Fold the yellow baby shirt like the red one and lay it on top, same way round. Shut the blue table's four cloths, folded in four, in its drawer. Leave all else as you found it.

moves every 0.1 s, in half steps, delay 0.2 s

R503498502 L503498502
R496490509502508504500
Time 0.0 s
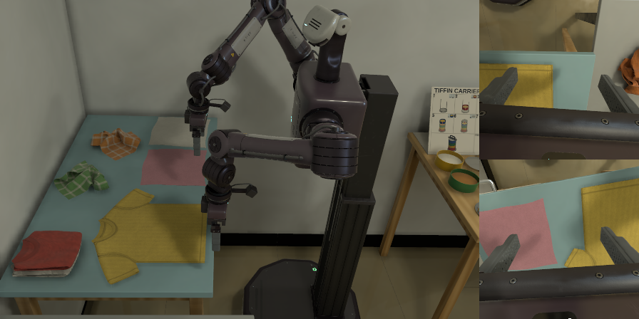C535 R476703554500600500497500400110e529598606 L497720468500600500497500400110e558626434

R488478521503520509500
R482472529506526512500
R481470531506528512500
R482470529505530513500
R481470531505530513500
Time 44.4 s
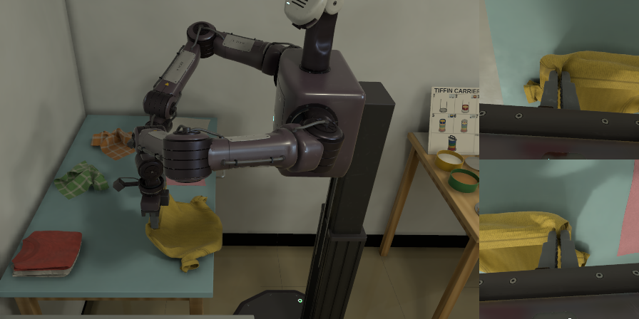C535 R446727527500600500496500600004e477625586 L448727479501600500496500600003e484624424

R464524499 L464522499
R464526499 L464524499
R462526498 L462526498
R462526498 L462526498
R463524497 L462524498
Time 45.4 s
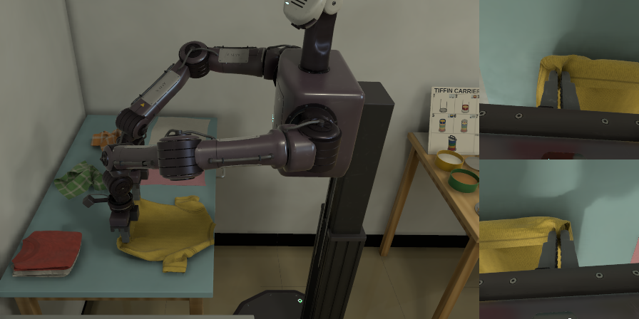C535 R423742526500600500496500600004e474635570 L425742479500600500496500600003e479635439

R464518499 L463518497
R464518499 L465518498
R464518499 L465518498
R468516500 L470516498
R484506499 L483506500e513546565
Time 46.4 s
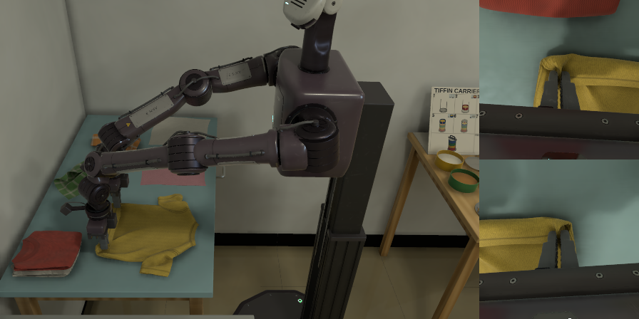C535 R410748525500600500496500600004e477648550 L412748478500600500496500600003e480649461

R509498504
R513498506
L511496498
hold
hold
hold
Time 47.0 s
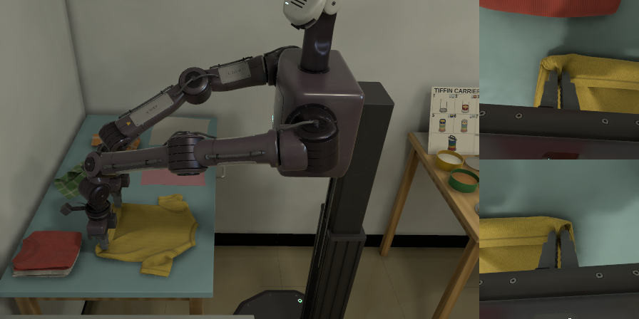C535 R411748526500600500496500600004e476647551 L412748478500600500496500600003e480648460

hold
R512498504 L511496498 B501500500
R517498504 L516496499 B503500500
R517496504 L520498499 B506500500
R520498502 L523500499 B508500500
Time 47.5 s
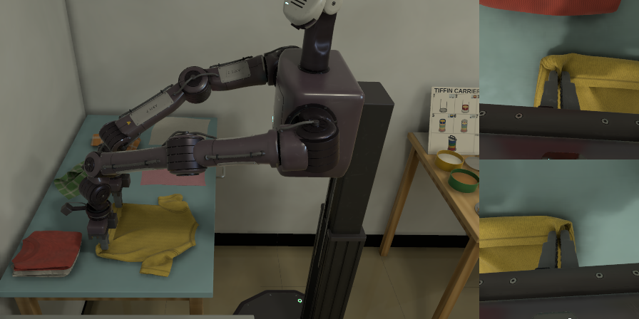C535 R411748526500600500496500600004e475646553 L412748478500600500496500600003e479647458

R525500503 L524500500 B510500500
R528498502 L527498499 B511500500
R530496502 L530496499 B513500500
R532496503 L534496499 B514500500
R534498504 L534498499 B515500500
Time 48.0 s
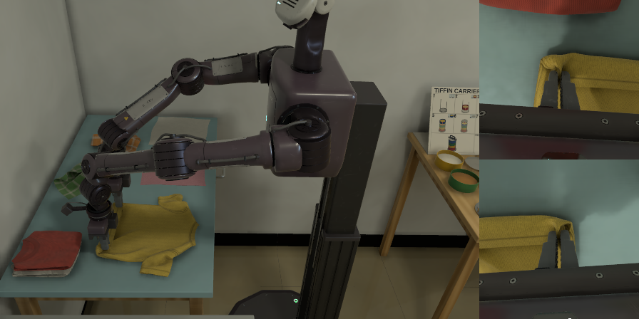C535 R411748526499600500496500600004e468643562 L413748478500600500496500600003e473644448

R535500502 L533498501 B515500499
R533498501 L533498501 B515500499
R530498502 L533498501 B514500500
R530498502e502492511 L532498500 B514500500
R529498503 L529498500 B513500500
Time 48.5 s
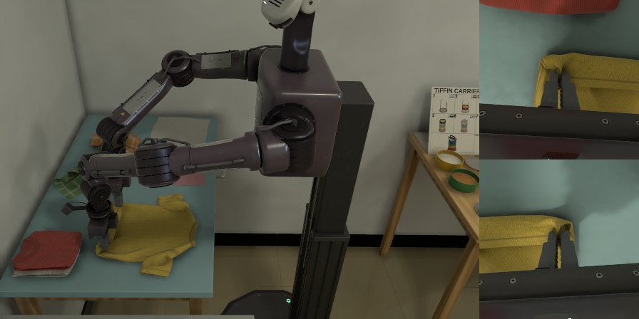C535 R411748526500600500496500600004e460640570 L413748478500600500496500600003e465641439

R526498501 L526498501 B512500500
R523498501 L522500500 B510500500
R518498502 L519498501 B508500500
R513498502 L514498500 B505500500
R512498501 L510498500 B503500500
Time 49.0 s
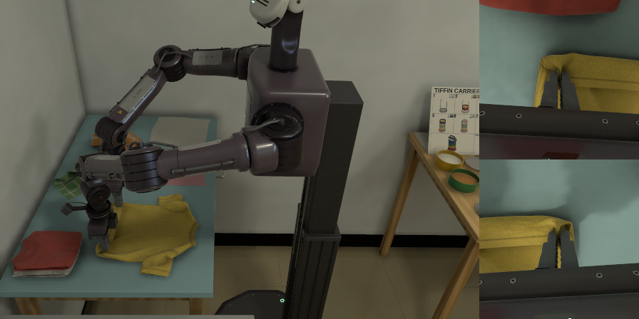C535 R411748526500600500496500600004e454639574 L412748478500600500496500600003e460641434

hold
hold
R502498501 L503498499
hold
hold
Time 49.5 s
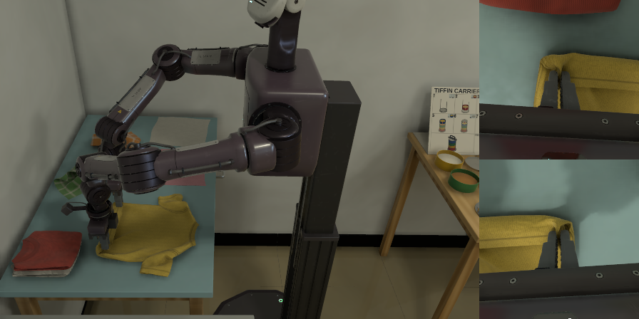C535 R411748526500600500496500600004e453638574 L413748478500600500496500600003e459641434

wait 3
R503496499501500488500 L503496499501500488500
R502494501501500477500 L501496498501500477500
R500494500502500472500 L498496499501500474500
R501494498501500474510 L500494500501500474511
R502494497500500486500
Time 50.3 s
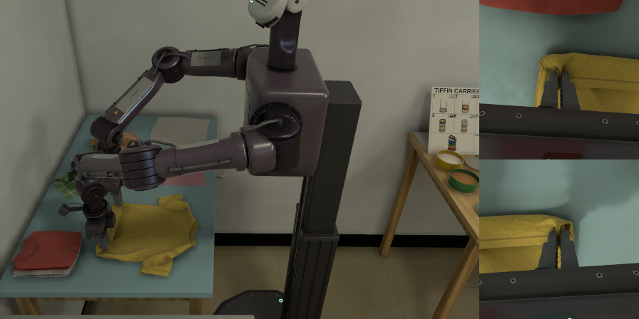C535 R411748527511599500496500600004e453640566 L412748478511599500496500600003e458642442

R506494499501500496500 L504494501501500496500
L506496499500500500500
R506498502500500500515 L507498500500500500515
hold
hold
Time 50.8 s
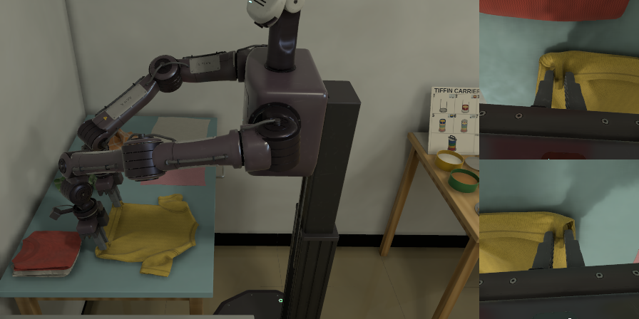C535 R411747526521598501496500600021e453642560 L412747478521598501496500600021e458644448

hold
R504498501500500500515 L506498499499500502515
hold
hold
hold
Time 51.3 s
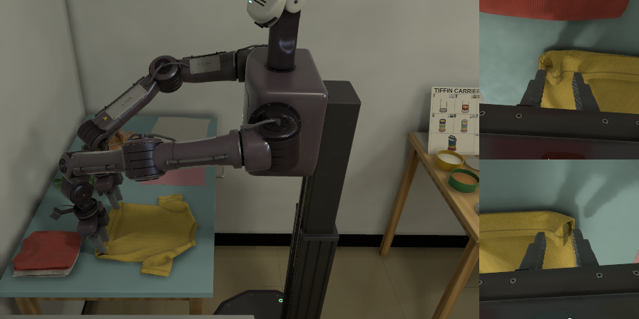C535 R410747526521598501496500600044e453642560 L412747478521598501496500600044e458644448

R503494502501500503500 L503494499
R505474503502500508500 L506474499500500507500
R506450502500500514500 L507450500500500514500
R507436500498500518500 L506436499499500519500
R507436500499500519500 L506436499499500519500
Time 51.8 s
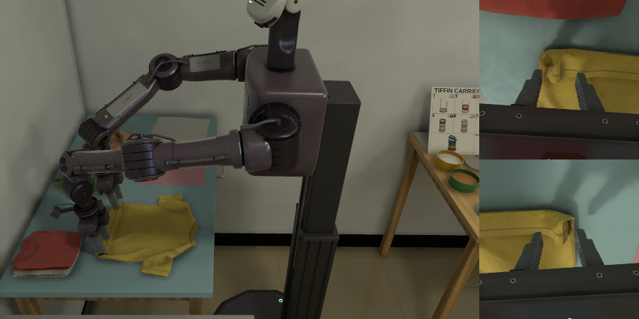C535 R410743526517599501496500600044e453637567 L412744478517599501496500600044e458639441

R504438501499500519500 L506438499500500517500
R503444499499500516500 L504442501499500516500
R503466499500500510500 L502464501500500510500
L502490501501500503500
L501500498
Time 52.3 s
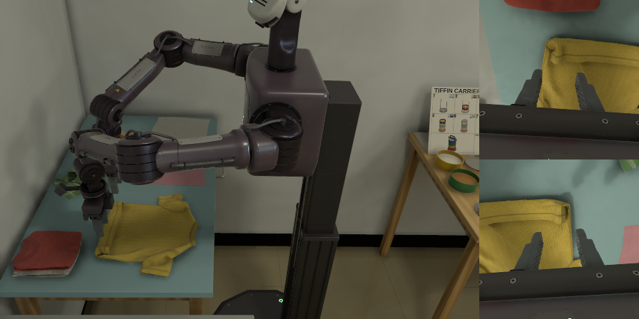C535 R411727526500600500496500600044e454627579 L413727478500600500496500600044e460630428

hold
hold
hold
R502498501 L502498501
R498498499 L499498502
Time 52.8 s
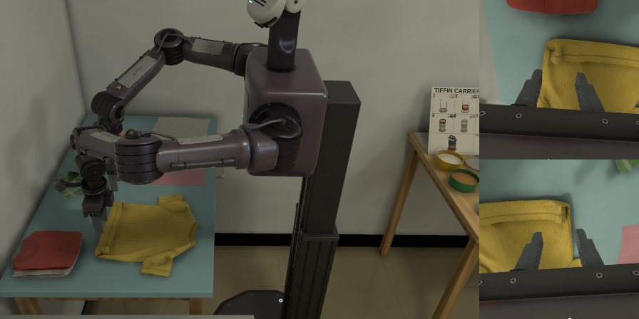C535 R411727526500600500496500600044e454627579 L412727478500600500496500600044e460630428

L501500503
hold
hold
hold
R536508515500500500494 L534508489500500500493
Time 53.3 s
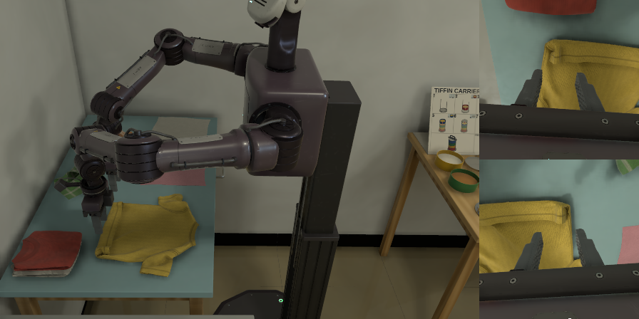C535 R411727526500600500496500600044e454627578 L412727478500600500496500600044e460630429

R566518528500500500488 L564518478500500500487
R577520533 L577520473
R577520533500500500481e516504547 L577518473500500500481e519502455
R577522533e518504549 L574522473
R574520534500500500494e518508541 L570522476500500500489
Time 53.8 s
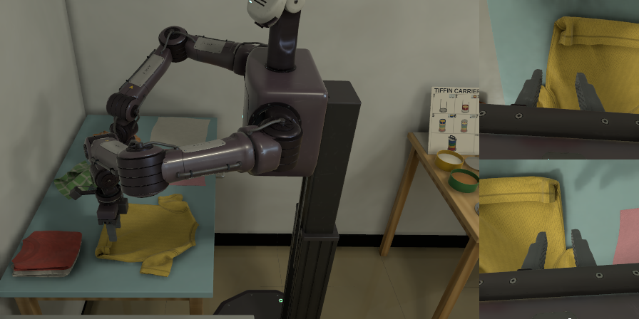C535 R426732532500600500496500600025e458628590 L427732473500600500496500600030e465631417

R574522534 L571522474
R573522531498500499494 L571520474500500500494
R575522532 L574522473
R571522532 L571524474
R553534522 L554534481
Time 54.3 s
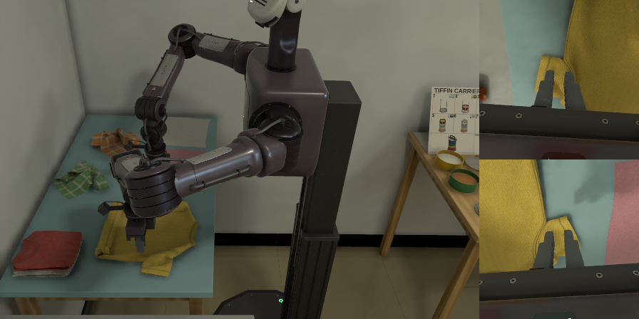C535 R446738541500600500496500600013e464631603 L446738466500600500496500600013e472634406

R533544513 L535544488
R522550508 L524550490
R519548508e495520489 L521548490
R514532505e496512492 L516532494
R507514500 L508516498
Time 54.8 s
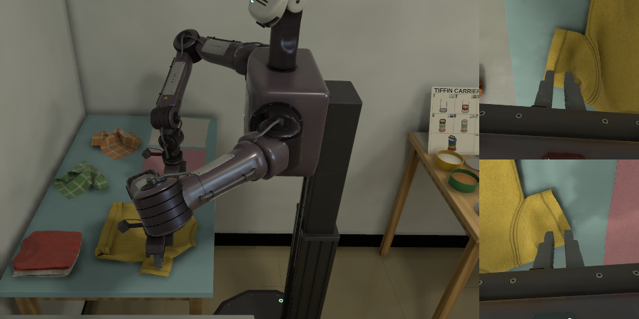C535 R456751546500600500496500600013e465637605 L457751462500600500496500600013e475640402

R503508499 L503508499
R502510501 L502508501
R502510501 L502510501
R502510501 L501510498
R505506503 L503504492
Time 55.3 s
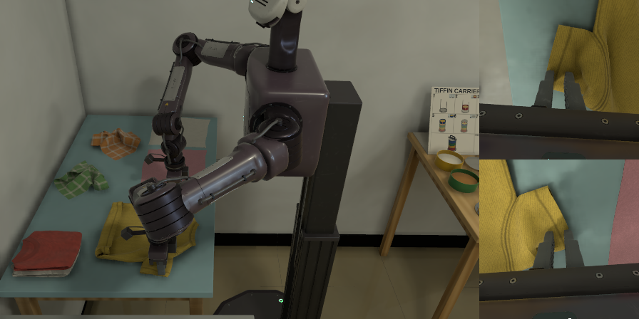C535 R456754546500600500496500600013e465639605 L457754462500600500496500600013e475642403

R506502509 L503504485
R509502511 L504504481
R509502511 L503502478
R509502511 L504502476
R509502511e509508511 L506504477
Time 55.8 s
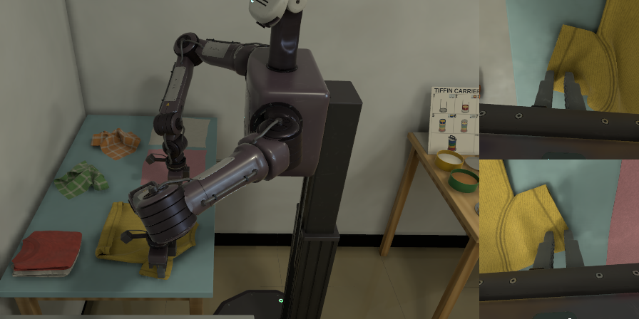C535 R457754547500600499496501600013e466639606 L457754458500600500496500600013e477642400

R512502511e514518515 L509504480
R518502510e512516511 L512502482
R520502509e507508507 L512502482e507492493
R519502508e505502506 L512504482
R519502508e507504507 L512504482
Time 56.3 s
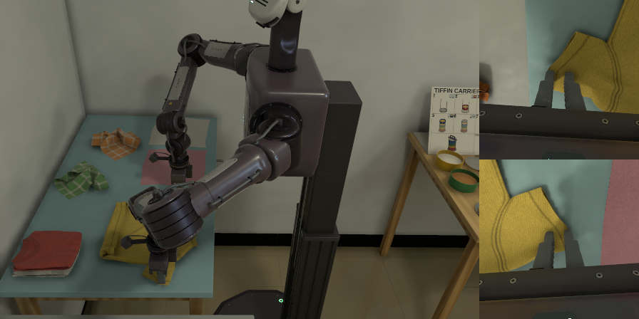C535 R460754550500600500496500600013e469641610 L459754453500600500496500600013e480640397

R519502508 L514502480
R514502505
L506504495
hold
hold
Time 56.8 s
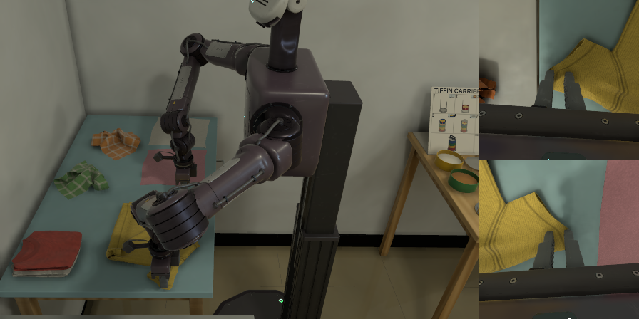C535 R463754550500600499496501600013e471642612 L460754451500600500496500600013e482640395

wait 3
R502488501 L501490498
R498476499 L498476503500496500500
R488478489500514500500 L489476512500486500500
R483486483499528502500 L483486517502476501500
R479492481499532502500 L479492520502472501500
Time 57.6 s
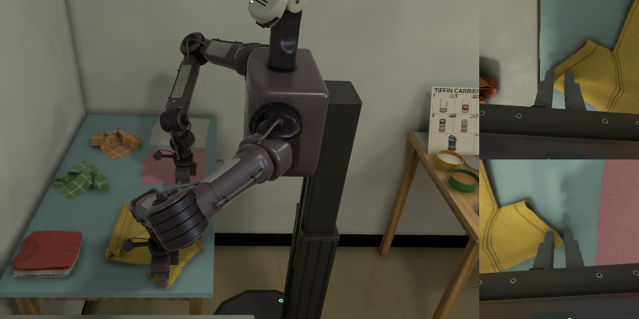C535 R462751550500600500498500600013e470640612 L460751451500600500494500600013e482639395

R478492480499532502500 L479492520502470501500
R478490480499532502500 L479490520502470501500
R479490481499532502500 L482490519501470503500
R479492481499532502500 L481490521501470503500
R479492481499532502500 L481492521502470501500
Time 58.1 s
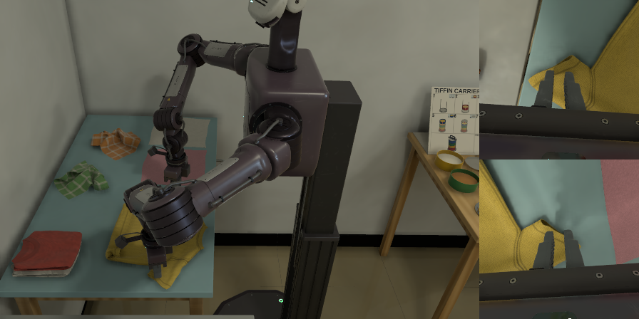C535 R455748544498600499531502595013e468642608 L453748457498600501464498593013e479640398

R479492481499532502500e486500481 L479492520502470501500
R478492482499532502500 L480492518502472501500
R476490481499532502500 L480490518502472501500
R478490480499534502500 L482490519502470501500
R479492481499532502500 L481490521501470503500e482502522
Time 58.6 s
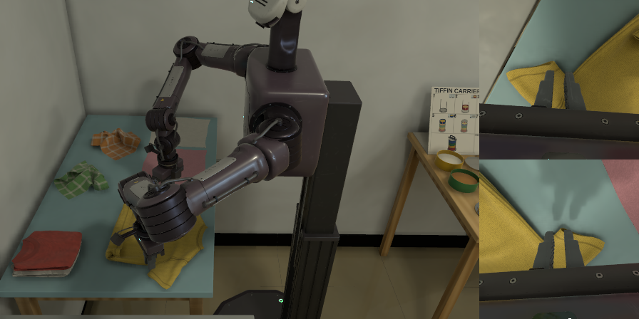C535 R449746539497600499556503583013e465642604 L448746462497600502441497581013e476641401

R479492481498532503500 L481492521501470503500e481500524
R478490482498532503500 L481490521502470501500
R478490482499532502500 L480490518502470501500
R479492481499532502500 L480492518501472503500
R478492480499532502500 L480492518501472503500
